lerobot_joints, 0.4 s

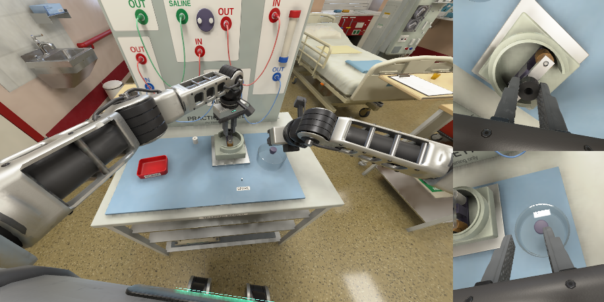R joints 66 43 -78 114 -140 73 62, 507 -123 168, 60 12 -79, 20 -98 0, 38. L joints 76 0 -74 39 -111 89 -104, 582 47 132, 0 0 -100, -63 78 0, 24. Torso joints 463. Base. Head 6 48. Camera 118 9 534, 66 7 -75, 11 -99 0
{"right_j1.pos": 65.9, "right_j2.pos": 43.0, "right_j3.pos": -78.0, "right_j4.pos": 114.5, "right_j5.pos": -140.5, "right_j6.pos": 73.2, "right_j7.pos": 61.7, "right_grip.pos": 35, "left_j1.pos": 76.3, "left_j2.pos": 0.4, "left_j3.pos": -73.9, "left_j4.pos": 39.3, "left_j5.pos": -111.2, "left_j6.pos": 89.3, "left_j7.pos": -104.2, "left_grip.pos": 22, "t1.pos": 463.1, "forward.pos": 0.0, "left.pos": 0.0, "turn_left.pos": 0.0, "pan.pos": 6.1, "tilt.pos": 48.4}

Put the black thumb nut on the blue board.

{"right_j1.pos": 65.8, "right_j2.pos": 43.1, "right_j3.pos": -78.0, "right_j4.pos": 114.4, "right_j5.pos": -140.4, "right_j6.pos": 73.2, "right_j7.pos": 61.6, "right_grip.pos": 35, "left_j1.pos": 75.7, "left_j2.pos": -0.2, "left_j3.pos": -71.6, "left_j4.pos": 38.8, "left_j5.pos": -113.3, "left_j6.pos": 90.2, "left_j7.pos": -49.5, "left_grip.pos": 0, "t1.pos": 463.2, "forward.pos": 0.0, "left.pos": 0.0, "turn_left.pos": 0.0, "pan.pos": 6.1, "tilt.pos": 48.4}
